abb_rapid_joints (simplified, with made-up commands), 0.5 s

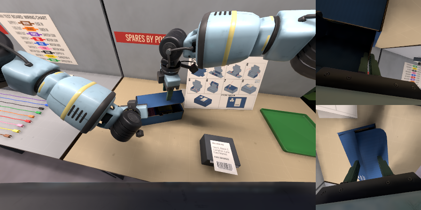R joints 134 15 -111 87 -72 74 -36, 529 -43 189, 10 3 -99, -97 -21 -10, 50. L joints 132 17 -132 127 -153 83 135, 515 98 130, 87 2 -49, -6 100 -5, 6. Torso joints 447. Base. Head 0 48. Camera 168 -1 509, 67 0 -74, 0 -100 0
T_ROB_R: MoveAbsJ [134.4,15.1,-110.6,87.1,-71.8,74.0,-35.7], v10, fine, tool0;
T_ROB_R: g_MoveTo 49.7;
T_ROB_L: MoveAbsJ [132.3,17.2,-131.7,126.8,-152.6,82.5,134.7], v10, fine, tool0;
T_ROB_L: g_MoveTo 5.8;
Set_torso [447.0];
Set_base [0.0,0.0,0.0];
Set_head [-0.1,48.0];

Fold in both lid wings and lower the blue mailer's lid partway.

T_ROB_R: MoveAbsJ [134.2,15.1,-110.8,87.3,-72.1,73.7,-35.4], v10, fine, tool0;
T_ROB_R: g_MoveTo 49.6;
T_ROB_L: MoveAbsJ [133.1,17.6,-131.2,127.5,-150.4,82.0,133.6], v10, fine, tool0;
T_ROB_L: g_MoveTo 50.6;
Set_base [0.0,-0.1,0.0];
